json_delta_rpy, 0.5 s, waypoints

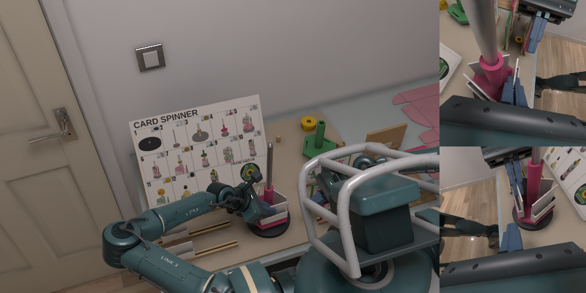R 379 -65 116, 0 79 -61, 100 0 1, 0. L 407 36 118, 4 -71 -70, -100 -4 -1, 2. Base. Camera -299 335 1202, 67 -15 -73, -29 -96 -6

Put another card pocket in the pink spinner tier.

{"right": {"position": {"x": 0.1, "y": -0.3, "z": 0.1}}, "left": {"position": {"x": 0.1, "y": -0.1, "z": -6.7}, "rotation": {"roll": 0.0, "pitch": 0.1, "yaw": -0.1}, "grip": 0.00}}
